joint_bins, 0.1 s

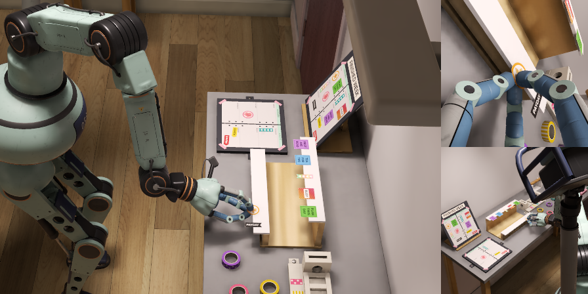R joints 46 54 102 -56 -56 81, 529 -358 61, 90 1 -44, 22 -87 44, 2, tips 0 -8 147, 9 5 148, -7 4 148. Torso joints 283. Base. Camera 421 -1556 1467, 2 71 -70, 100 0 4

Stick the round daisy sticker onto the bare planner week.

128 128 128 128 128 128 0 128 129 127 126 127 127 130 127 127 128 128 128 128
